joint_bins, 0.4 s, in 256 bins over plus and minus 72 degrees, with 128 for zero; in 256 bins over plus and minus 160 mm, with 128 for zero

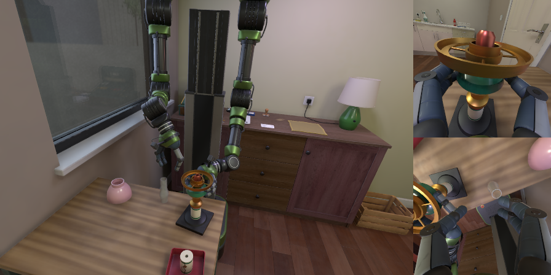R joints -16 2 96 32 -72 126, 489 -47 971, 0 0 -100, -39 -92 -1, 55, tips 0 -36 145, 12 36 147, -12 35 146. L joints -5 0 48 121 -60 -48, 548 80 922, 97 -22 -4, -22 -97 3, 67, tips 0 42 145, 12 -39 146, -12 -44 146. Torso joints 820. Base. Camera 1175 179 1420, -91 -11 -41, -14 99 6

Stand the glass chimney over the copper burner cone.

134 124 118 132 138 118 112 128 128 128 128 128 128 128 128 128 128 128 128 128 128 128 106 128 128 128 128 128 128 128 128 128 128 128 128 128
